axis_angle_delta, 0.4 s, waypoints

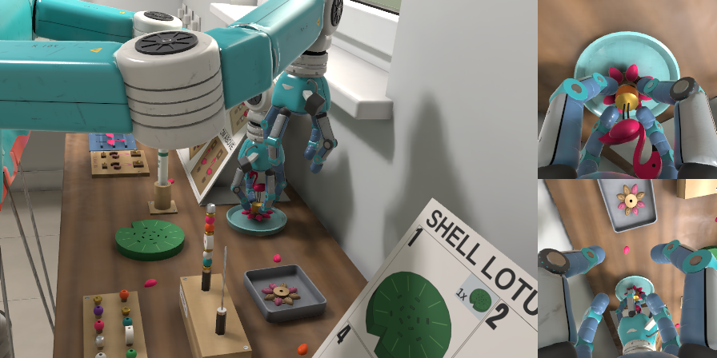R 534 -210 210, 0 0 -100, -62 79 0, 59, tips 0 -36 123, 37 0 123, 0 37 123, -37 0 123. L 536 -21 45, 0 -1 -100, -98 -21 0, 29, tips 0 21 123, 21 0 123, 0 -21 123, -21 0 122. Base. Camera 285 -955 507, 25 88 -39, 97 -24 9

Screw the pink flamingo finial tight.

right position: 0.0 0.0 0.0; gripper: 5.9; thumb: 0.0 0.0 0.0; index: 0.0 0.0 0.0; middle: 0.0 0.0 0.0; ring: 0.0 0.0 0.0
left position: -0.1 -0.1 5.8; gripper: 7.2; thumb: 0.0 2.2 0.0; index: 2.2 0.0 0.0; middle: 0.0 -2.2 0.0; ring: -2.2 0.0 0.1
